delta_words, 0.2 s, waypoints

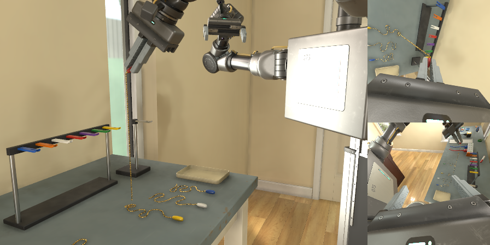R 135 -90 1058, -5 45 -89, -100 -6 3, 110. L -110 -3 702, -55 79 28, -71 -61 35, 8. Camera 333, 0 18 98, 100 1 0

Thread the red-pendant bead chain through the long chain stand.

R right 0 L left 13 down 3 away 8 tipaway 3 ccw 6 tipright 2 close 8
